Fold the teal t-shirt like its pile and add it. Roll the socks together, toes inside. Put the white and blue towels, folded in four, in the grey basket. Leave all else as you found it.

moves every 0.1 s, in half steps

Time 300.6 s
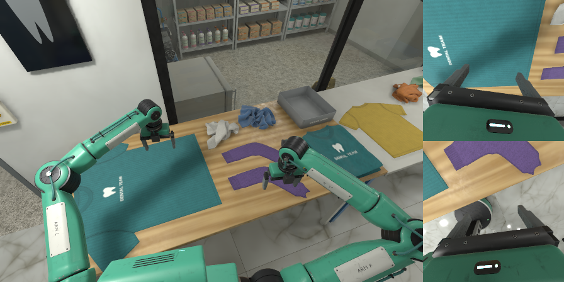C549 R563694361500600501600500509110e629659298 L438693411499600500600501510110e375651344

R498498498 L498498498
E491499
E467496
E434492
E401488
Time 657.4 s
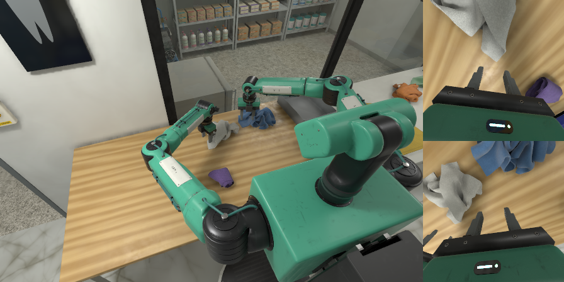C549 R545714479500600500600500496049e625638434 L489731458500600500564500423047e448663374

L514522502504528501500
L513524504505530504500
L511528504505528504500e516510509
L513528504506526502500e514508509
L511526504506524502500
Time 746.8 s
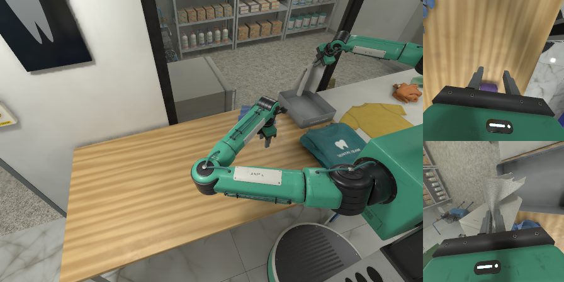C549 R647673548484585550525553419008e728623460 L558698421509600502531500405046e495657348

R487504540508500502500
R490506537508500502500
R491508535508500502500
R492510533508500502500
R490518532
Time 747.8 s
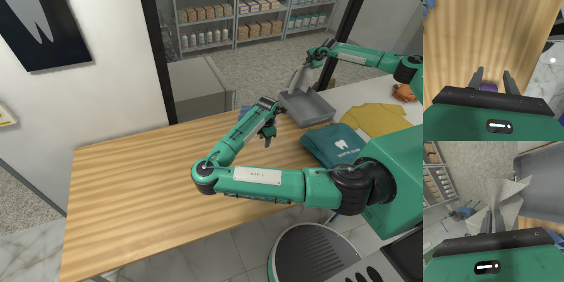C549 R641684566482579558523561424008e713634463 L558699421509600502531500405046e495657348

R503534497e486516504
R501528498
R501524496
R503516497
R503506497
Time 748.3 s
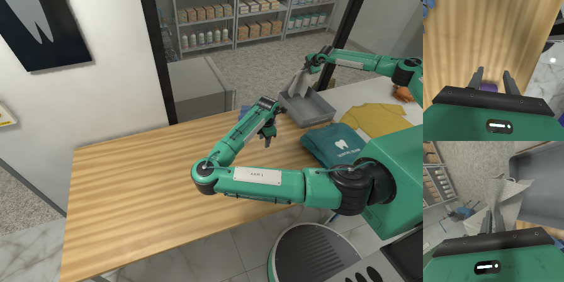C549 R641693566481579558523561425008e713637463 L558698421509600503531500405046e495657348

hold
hold
R501498498
hold
hold
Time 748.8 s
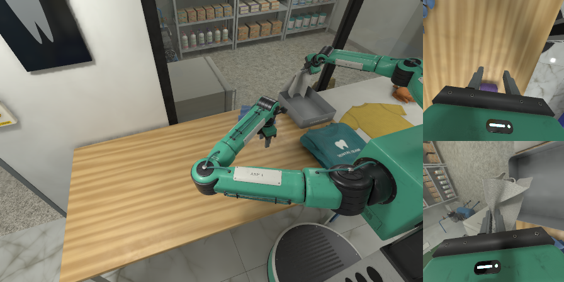C549 R641694566481579558523561425008e712637463 L558698421509600503531500405046e495657348

hold
hold
hold
hold
hold
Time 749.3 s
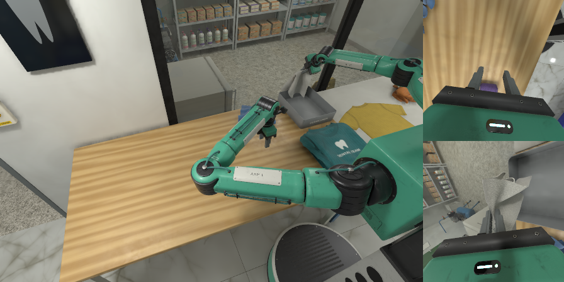C549 R641694566481579558523561425008e712637463 L558698421509600502531500405046e495657348

hold
hold
hold
hold
hold
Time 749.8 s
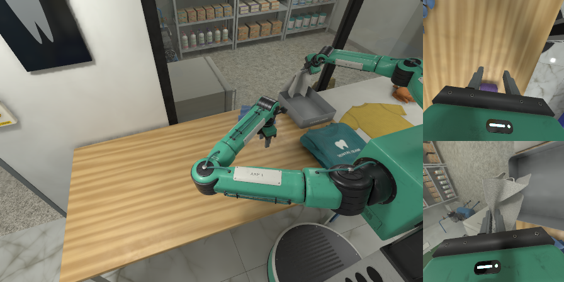C549 R641694566481579558523561425008e713637463 L558698421509600502531500405046e495657348

hold
hold
hold
hold
R503496497500500500500
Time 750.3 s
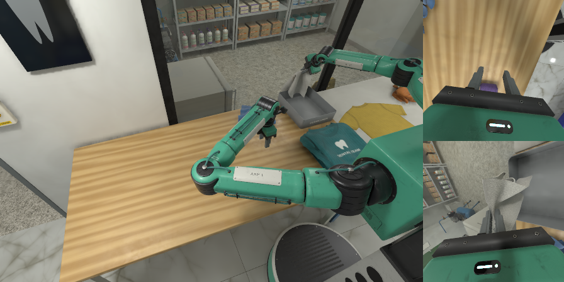C549 R641694566481579558523561425008e713637463 L558698421509600502531500405046e495657348

R503496497498500499500
R501496496494500498500
R501496496492500498500
R504496495489500496500
R504496495487500496500
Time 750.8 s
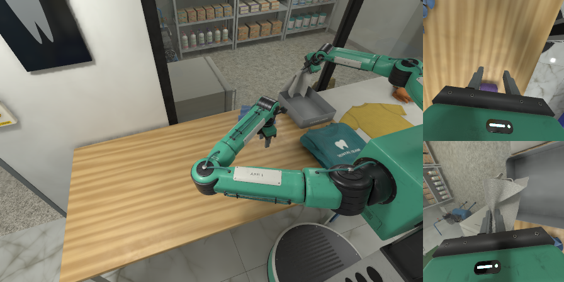C549 R641693566483583553525555421008e709637463 L558698421509600502531500405046e495657348

R502498494487500494500
R502498492487502494500
R502498492485502495500
R504496493485500495500
R505498491487500496500
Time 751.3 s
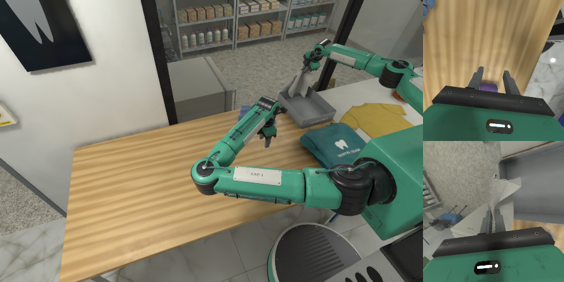C549 R641694565488590541527543414008e699639463 L558698421509600503531500405046e495657348

R503498490487500496500
R506500487487500496500
R507506479487500496500
R510510474487500496500
R512512470487500496500
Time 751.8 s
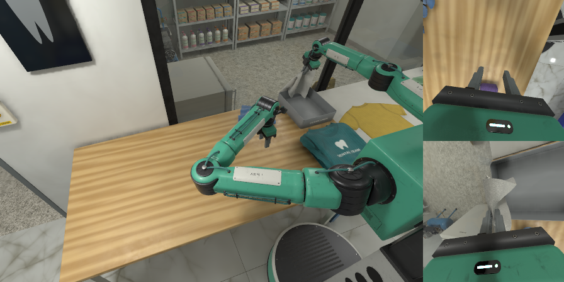C549 R642695562491595529528531409008e688641461 L558699421509600503531500405046e495657348

R512512470489500496500
R512512470492500498500
R512512468494500498500
R514508469494500498500
R513508473494500500500
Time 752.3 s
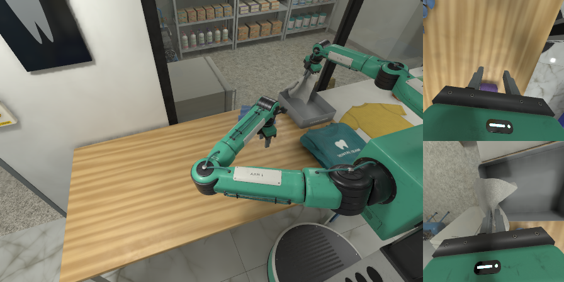C549 R644699555494597523529524407008e697640462 L558698421509600503531500405046e495657348

R510506476
R506504481496500499500
R506502487
hold
hold
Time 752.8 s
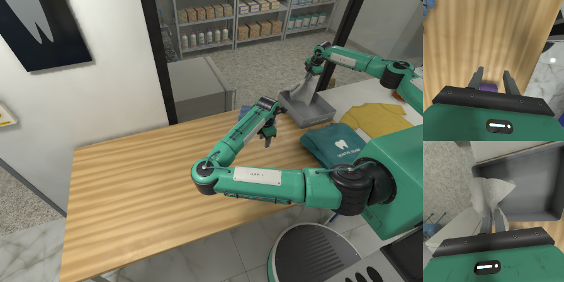C549 R645700552494598520529521407008e702640463 L558699421509600502531500405046e495657348

hold
hold
R502498494
hold
R504496495
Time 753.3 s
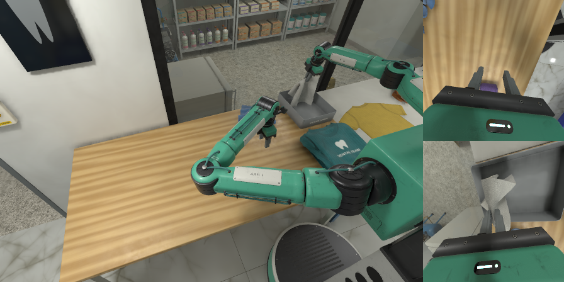C549 R645700552494598520529521407008e702640463 L558698421509600502531500405046e495657348

hold
hold
hold
hold
hold
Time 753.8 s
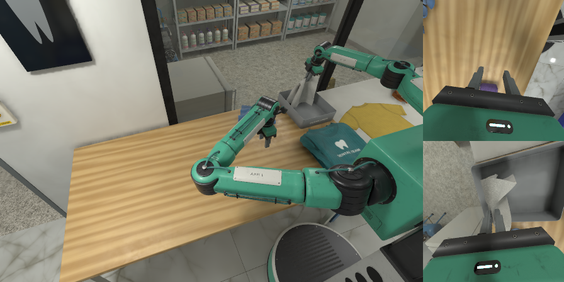C549 R645700552494598520529521407008e702640463 L558698421509600503531500405046e495657348

hold
hold
hold
hold
hold
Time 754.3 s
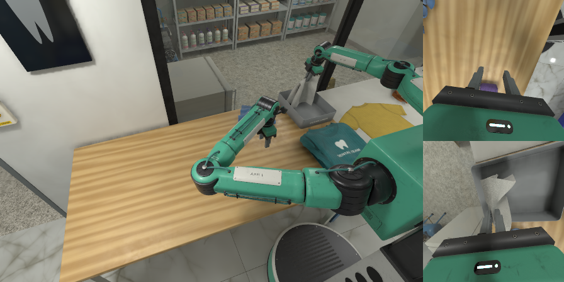C549 R645700552494598520529521407008e702640463 L558698421509600503531500405046e495657348

hold
hold
hold
hold
hold
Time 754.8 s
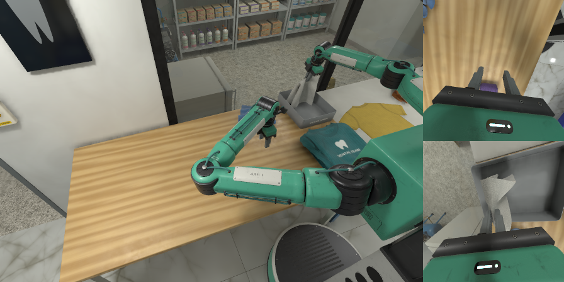C549 R645700552494598520529521407008e702640463 L558698421509600502531500405046e495657348

hold
hold
hold
hold
hold
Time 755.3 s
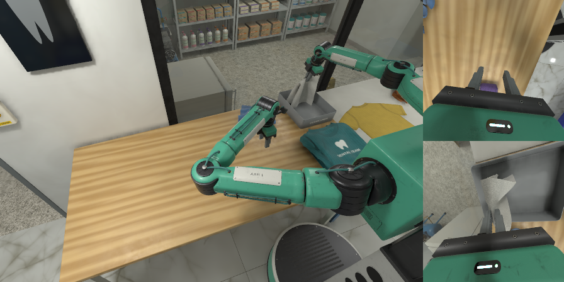C549 R645700552494598520529521407008e702640463 L558698421509600503531500405046e495657348

hold
hold
hold
hold
hold
hold
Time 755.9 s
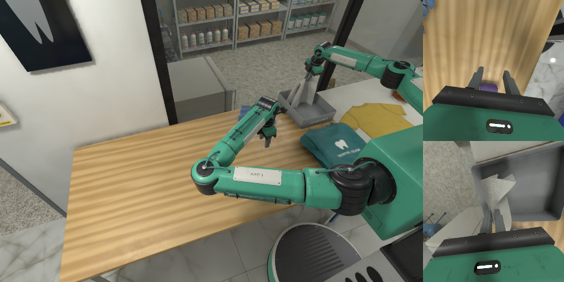C549 R645700552494598520529521407008e702640463 L558698421509600503531500405046e495657348

R505498491
R507500485
R508500482
R509500478
R510502474501500503500
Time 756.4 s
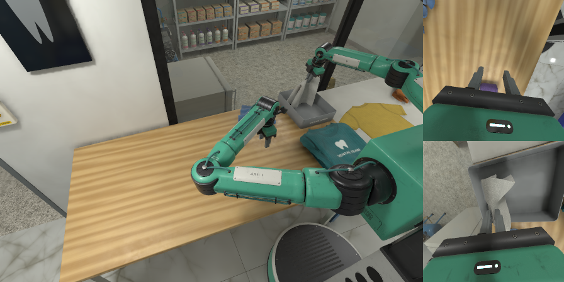C549 R646701549494598521529521407008e708639463 L558698421509600503531500405046e495657348

R510502470
R510504470
R510506470500500500500
R512506470502502501500
R512506470
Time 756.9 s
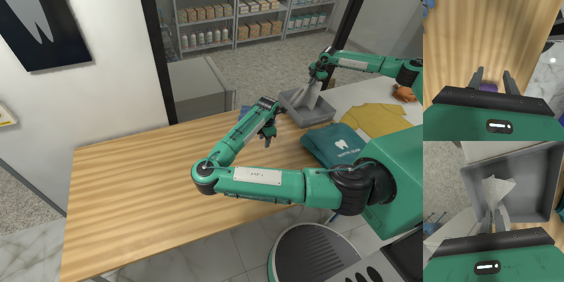C549 R649702541493597523529524407008e719637463 L558699421509600502531500405046e495657348

R511508472502500501500
R510510474504500501500
R509510473506500502500
R509512473506500502500
R509514473505500504500
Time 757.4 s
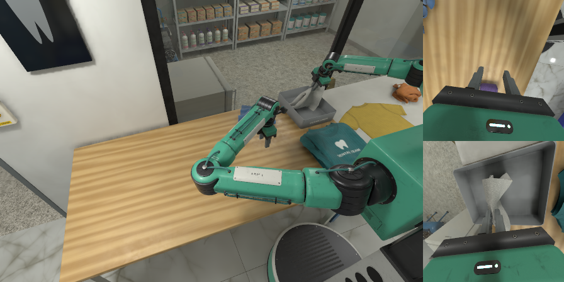C549 R651706534492596527528528408008e728637462 L558698421509600502531500405046e495657348

R510514474505500504500
R508516475506500502500e518496495
R508516475506500502500e516498497
R507514477506500502500
R509516478506500502500
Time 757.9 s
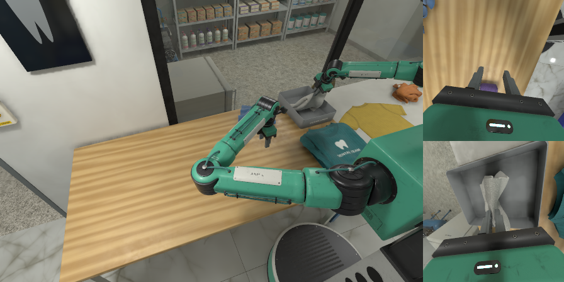C549 R653711528490594532528533410008e735637460 L558698421509600502531500405046e495657348

R507518479506500502500
R507518479
R507520479504500501500
R507520479506500502500
R507520479506500502500
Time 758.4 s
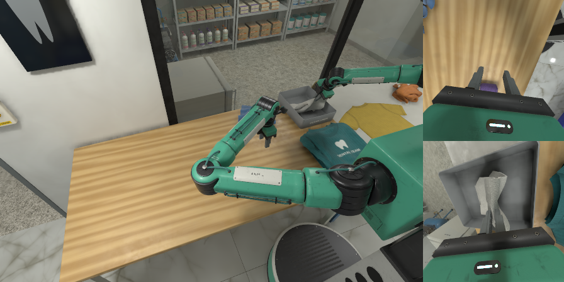C549 R654716523489593535527536411008e739639459 L558698421509600502531500405046e495657348

R508520482504500501500
R508522482504500501500
R506524481504500501500
R505522483
R505524485
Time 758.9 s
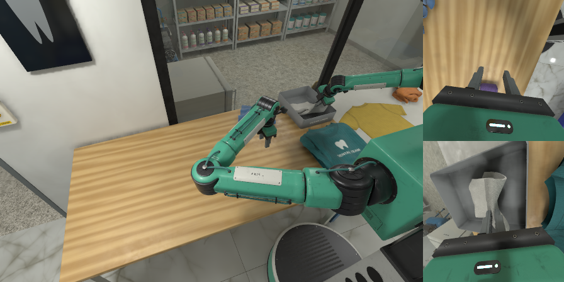C549 R656723518488592538527540412008e742642458 L558698421509600502531500405046e495657348

R507524485500500500500
R507524485498500499500
R504522487
R503518490498500499500
R502514492
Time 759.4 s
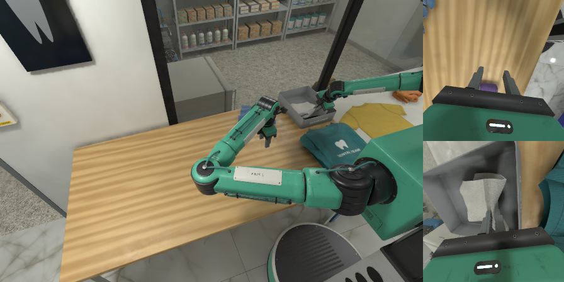C549 R657730515489593536527538412008e743645458 L558698421509600502531500405046e495657348

R502508494
R501504496
hold
hold
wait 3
R500496500
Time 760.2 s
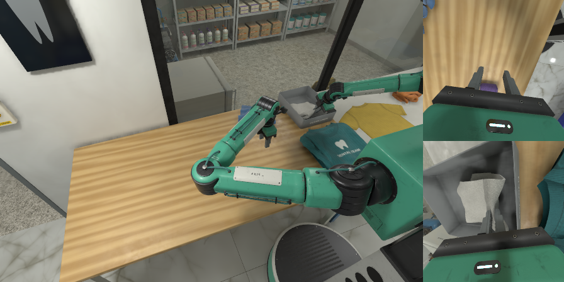C549 R657731515489593536527538411008e742646458 L558698421509600502531500405046e495657348

hold
hold
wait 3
R500492500500500500500
R499484504498500499500
R498476508
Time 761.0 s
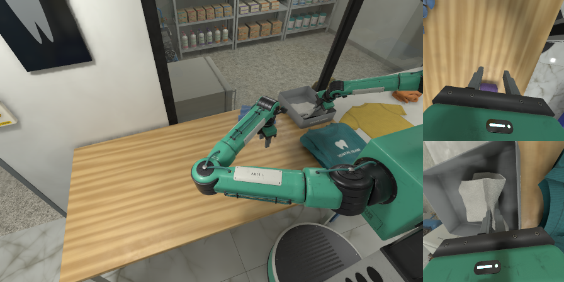C549 R657729515489593535527537411008e742645458 L558698421509600502531500405046e495657348

R498468512498500499500
R498462514496500501500
R495458515496500501500e484480505 Le501500504
R494456519496500499500
R494456519494500498500
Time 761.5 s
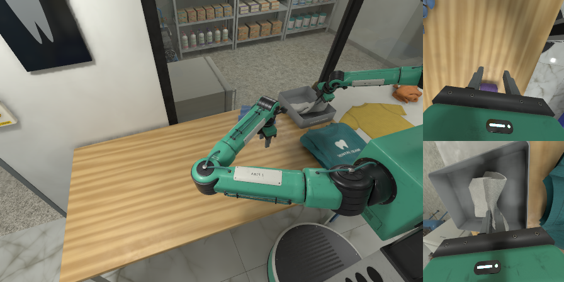C549 R655719520490594531528533410008e740640459 L558698421509600503531500405046e495657348

R496456520494500498500
R496458520496500499500
R493460523496500499500
R494460525494500498500
R494460525494500498500
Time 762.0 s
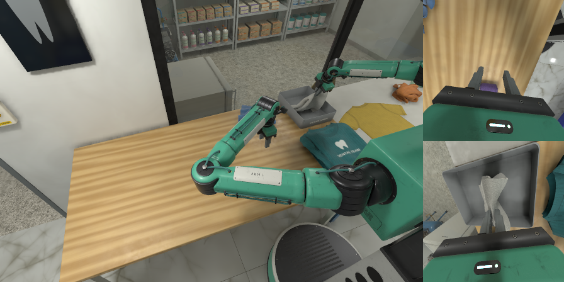C549 R653708527491596526528528408008e735636460 L558698421509600503531500405046e495657348

R491460527494500498500
R491462527494500498500
R493462527494500498500
R494460525497500497500
R493460523497500497500
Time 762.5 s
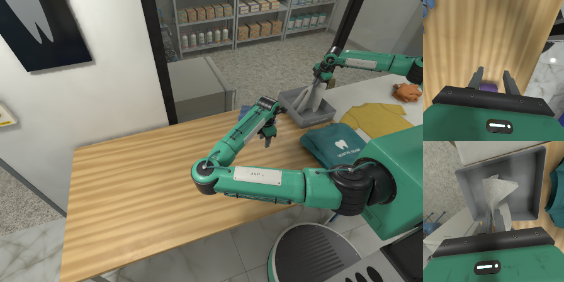C549 R651699534493597522529523407008e727634462 L558698421509600502531500405046e495657348

R493458523494500498500
R493458521
R495458522498500499500
R496456520498500499500
R496454520498500499500
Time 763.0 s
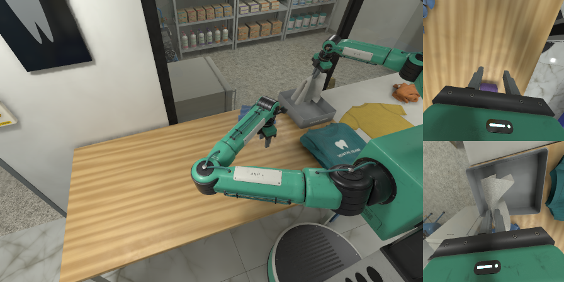C549 R649687541494598518529519406008e718630462 L558698421509600502531500405046e495657348

R496454518498500499500
R497454516498500499500
R497456516
R496460513499500497500
R499464510
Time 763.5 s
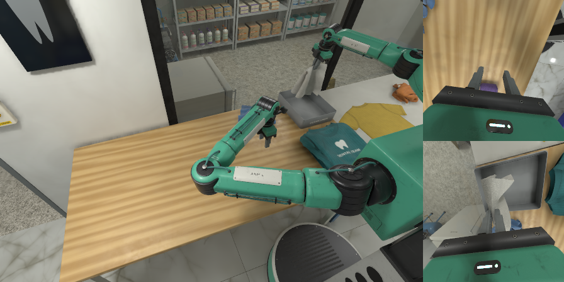C549 R647676546495598517530518406008e708627462 L558698421509600502531500405046e495657348

R498472506498500499500
R501480503
R503490499
hold
hold
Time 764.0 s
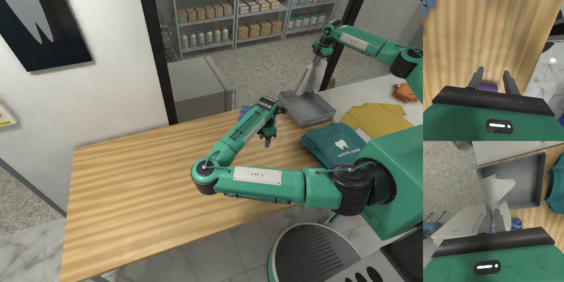C549 R647672547495599516529517406008e705625462 L558698421509600503531500405046e495657348

hold
R503498497
hold
hold
hold
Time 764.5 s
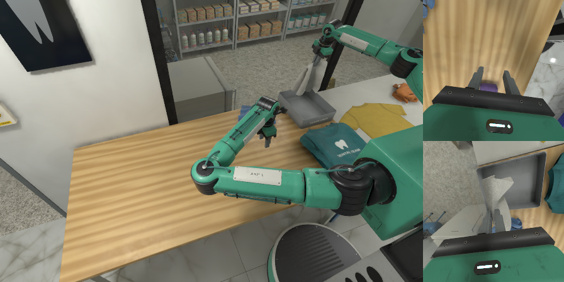C549 R647672547495599516529517406008e705625462 L558698421509600503531500405046e495657348

B501500500
B503500500
B505500500
B507500500
B509500499
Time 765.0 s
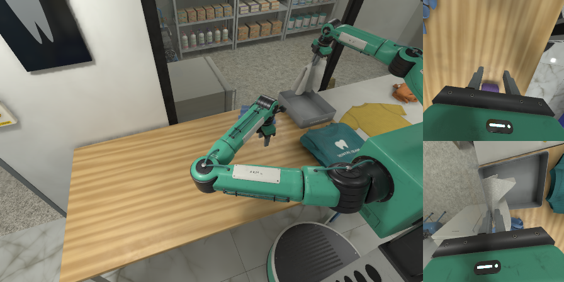C549 R646672549495599516529517406008e704625464 L557698423509600503531500405046e495657350

B511500499
B512500499
B513500500
B514500500
B515500499
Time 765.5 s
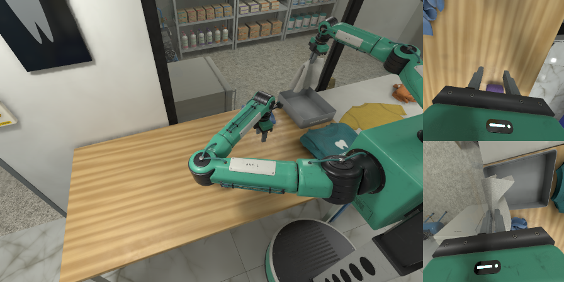C549 R644672556495599516529517406008e702625470 L555698430509600503530500405046e493657356

B516500499
B516500499
B516500499
B515500499
B514500500
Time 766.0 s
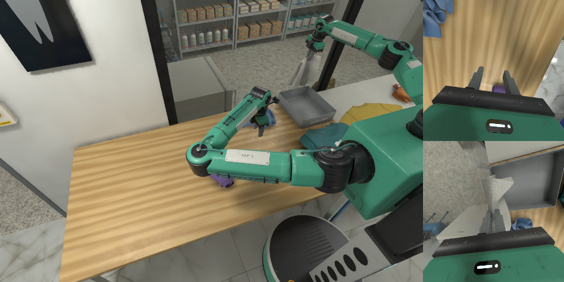C549 R643672564495599516529517406008e700625478 L553699438509600502530500405046e490657365

B513500500
B512500499
B510500499
B508500500
B506500500
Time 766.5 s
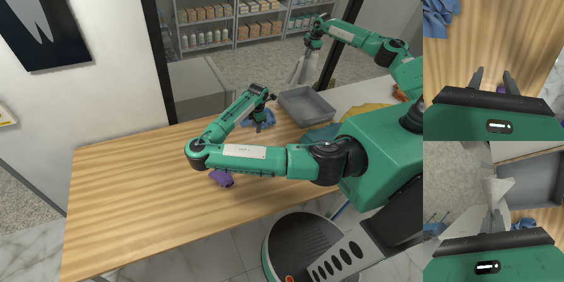C549 R641672570495599516529517406008e699625484 L551699444509600502530500405046e488657371

B504500499
hold
hold
hold
hold
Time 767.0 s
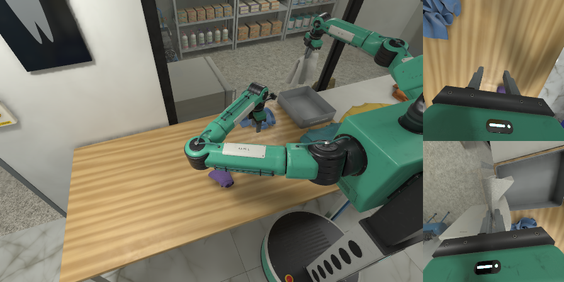C549 R642672570495599516529517406008e699625485 L551698445509600502530500405046e488657372

hold
hold
hold
hold
hold
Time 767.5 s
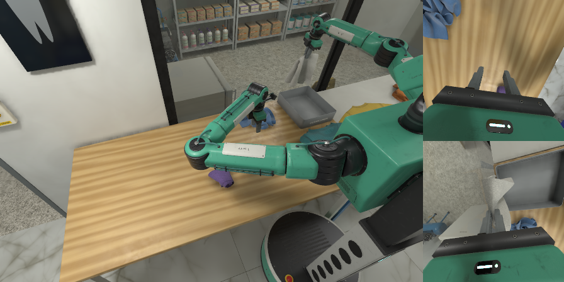C549 R641672570495599516529517406008e698625485 L551698445509600502530500405046e488657372

hold
hold
hold
hold
hold
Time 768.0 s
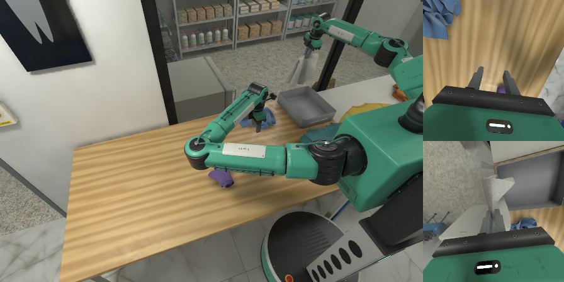C549 R642672570495599516529517406008e698625485 L551698445509600502530500405046e488657372

hold
hold
hold
hold
hold
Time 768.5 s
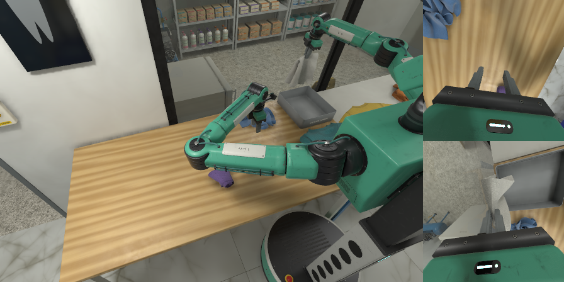C549 R641672570495599516529517406008e698625485 L551698445509600502530500405046e488657372

hold
hold
hold
hold
hold
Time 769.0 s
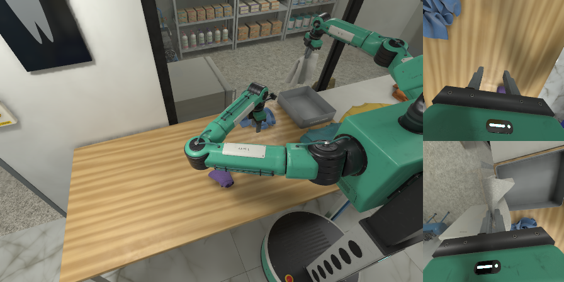C549 R641672570495599516529517406008e698625485 L551698445509600502530500405046e488657372

hold
hold
hold
hold
hold
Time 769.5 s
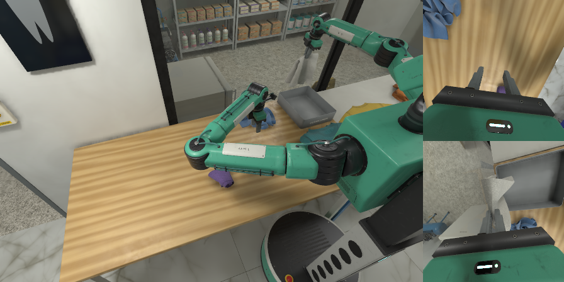C549 R641672570495599516529517406008e698625485 L551698445509600502530500405046e488657372

hold
hold
hold
R501498504502500501500
R496498513504500501500
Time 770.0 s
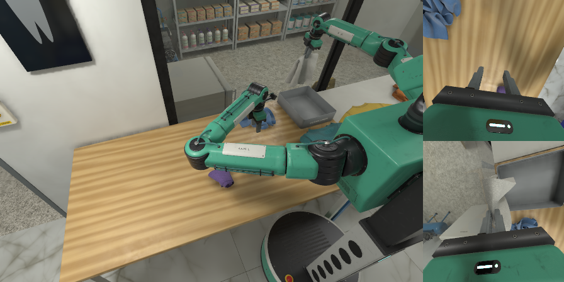C549 R641672572494598517529518406008e698625485 L551698445509600502530500405046e488657372

R491498522508500502500
R489498530511500504500
R487498536513500504500
R486498538515500505500
R487500534517500505500
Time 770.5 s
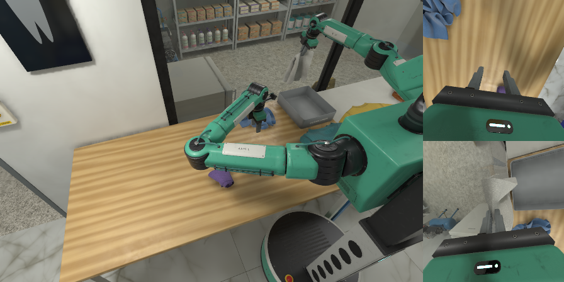C549 R637673581490595530528532409008e688628484 L551698445509600503530500405046e488657373

R490502532519500506500
R491506529512502502500
R492508525506502500500
R494516519500504500500
R493528515
